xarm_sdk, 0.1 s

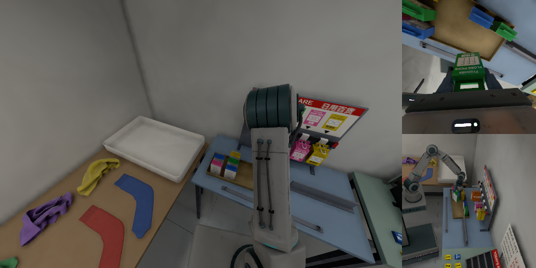R 476 -97 221, -23 -7 -97, 29 -96 0, 65. Base. Camera 5 167 816, 72 14 -68, 20 -98 0
arm.set_servo_cartesian([476.3, -97.0, 221.3, 179.9, 13.8, 16.9])
arm.set_gripper_position(500)
base.move(0.0, 0.0, 0.0)

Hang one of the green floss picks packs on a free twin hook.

arm.set_servo_cartesian([486.3, -106.4, 239.2, 179.9, 13.8, 33.4])
arm.set_gripper_position(471)
